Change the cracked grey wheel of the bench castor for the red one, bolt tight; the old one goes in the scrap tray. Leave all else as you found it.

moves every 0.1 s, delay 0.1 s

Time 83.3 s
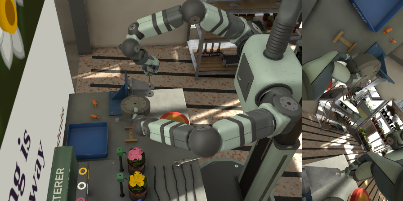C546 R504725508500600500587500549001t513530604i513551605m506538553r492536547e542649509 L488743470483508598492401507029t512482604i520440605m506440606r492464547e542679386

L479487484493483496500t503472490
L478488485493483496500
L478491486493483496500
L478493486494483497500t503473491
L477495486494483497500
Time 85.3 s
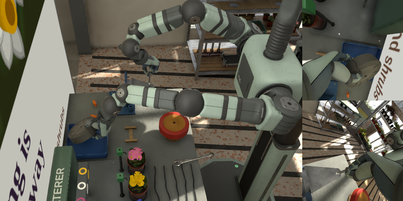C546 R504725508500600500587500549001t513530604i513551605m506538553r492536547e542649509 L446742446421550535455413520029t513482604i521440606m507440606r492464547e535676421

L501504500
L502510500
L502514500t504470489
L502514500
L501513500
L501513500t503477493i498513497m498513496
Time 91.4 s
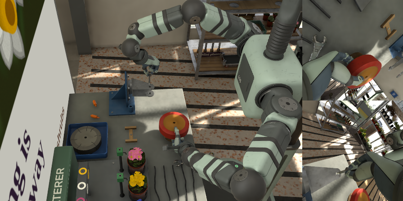C546 R504725508500600500587500549002t513529604i513550605m506538553r492536547e542649509 L530754452484496599500400496044t513489604i519432605m506432605r492466556e568688356

hold
Lt500498500i500502500m500502500
Lt500495500i500505500m500505500
Lt500492500i501508500m500509500
Lt500490500i500510500m500511500
Lt500495499i500501500m500501499r500500499
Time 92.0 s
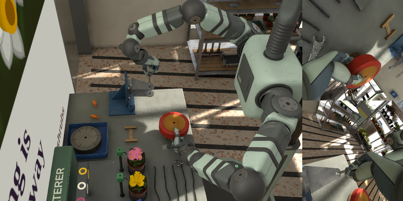C546 R504725508500600500587500549002t513529604i513550605m506538553r492536547e542649509 L530754453484496599501400496035t513485604i520437605m505437605r492466556e568688357

Lt502479494i499507498m499507496r500500498
Lt504463485i498516495m499515493r500500497
Lt505458480i498521494m499520492
Lt505460480i498521493r500500498
Lt505458478i498523492m499522491r500500498
Lr500500498
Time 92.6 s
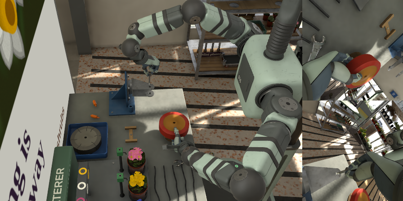C546 R504725508500600500587500549002t513529604i513550605m506538553r492536547e542649509 L530754453484496599501400496029t513481604i520440605m505440604r492466553e568688357

Lr500500498
Lt505459479i497522493m501521492r500500498
Lt505460480i497521493m501519492r500500498
L501496500t505461482i497520494r500500498
L501489500t504462483i497519494m500518493r500499498
L500481501t504464484
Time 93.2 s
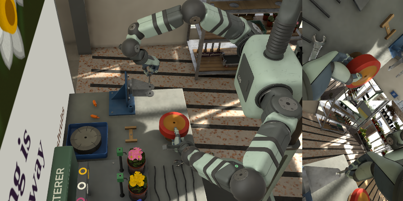C546 R504725508500600500587500549002t513529604i513550605m506538553r492536547e542649509 L530753452484497599500400497029t512481604i520440605m504440605r492466549e568688357

L498477504m500518493
L487482512501503501500t504465485r500499499
L475490521501507501500i499519494
L467496527501509500500
L466500528501509500500
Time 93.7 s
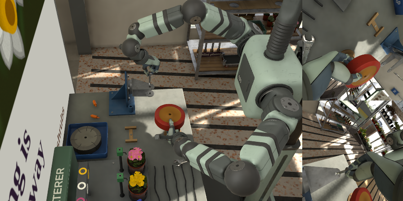C546 R504725508500600500587500549002t513529604i513550605m506538553r492536547e542649509 L522745458491496600501400496029t512481604i520440605m505440605r492464547e564683360

L466501528501509500500
L468501528501508500500
L471503525501507501500
L475506522500507501500
L480506517500506500500
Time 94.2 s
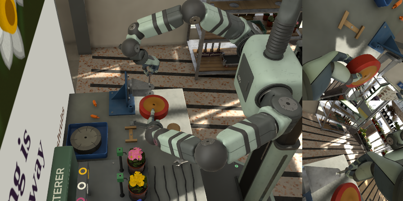C546 R504725508500600500587500549002t513529604i513550605m506538553r492536547e542649509 L507747471505495600500400495029t512481604i520440605m505439605r492464547e546684378

L486505513501504500500
L492503507
L497501503
L500499500500500500500
L501499500
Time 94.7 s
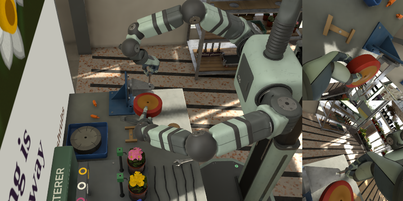C546 R504725508500600500587500549002t513529604i513550605m506538553r492536547e542649509 L500749477512495599500400496029t512481604i520440605m505439605r492464547e541687388

hold
hold
L500498504501500499500
L500497509
L501498515501500499500
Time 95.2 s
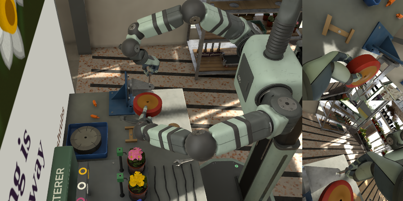C546 R504725508500600500587500549002t513529604i513550605m506538553r492536547e542649509 L499749478512495599499400496029t512481604i520440605m505439605r492464547e541687388

L502499519
L503499522
L504499521
L504499518
L503499515
